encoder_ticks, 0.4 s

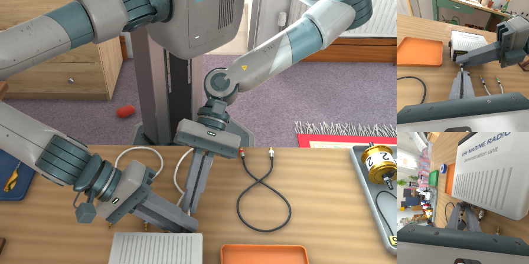R joints -50 86 43 113 113 -37 49, 563 -446 53, 60 53 -60, -38 -47 -80, 17. L joints 99 -17 -109 92 36 -44 111, 525 -411 50, 44 -70 -57, -64 -68 34, 4. Torso joints 469. Camera 879 -677 677, -56 46 -69, 63 77 0
1482,3030,2542,3337,3336,1625,2601,17,3178,1853,810,3098,2462,1545,3310,4,469

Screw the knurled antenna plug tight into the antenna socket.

1484,3012,2524,3329,3404,1661,2529,13,3179,1852,810,3096,2464,1546,3308,0,470
